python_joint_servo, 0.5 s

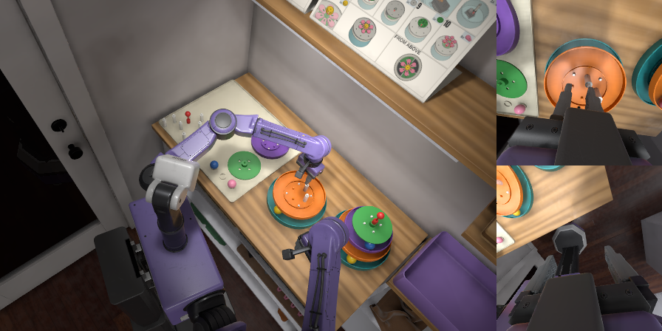R joints 152 52 67 109 2 -132 104, 371 -208 366, 0 0 -100, 0 -100 0, 94. L joints 108 23 71 67 -38 -103 88, 609 132 146, 0 0 -100, 26 -96 0, 29. Torso joints 742. Base. Camera 5 -383 1367, 29 45 -84, 90 -43 8
right.servo_j([2.657, 0.907, 1.176, 1.910, 0.041, -2.310, 1.819])
right.gripper.move(0.094)
left.servo_j([1.878, 0.394, 1.234, 1.174, -0.667, -1.795, 1.544])
left.gripper.move(0.029)
torso.move(0.742)
base.move(0.000, 0.000, 0.000)

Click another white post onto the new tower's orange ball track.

right.servo_j([2.655, 0.908, 1.176, 1.911, 0.039, -2.309, 1.819])
left.servo_j([2.002, 0.837, 1.204, 1.586, -0.700, -1.854, 1.545])
left.gripper.move(0.031)
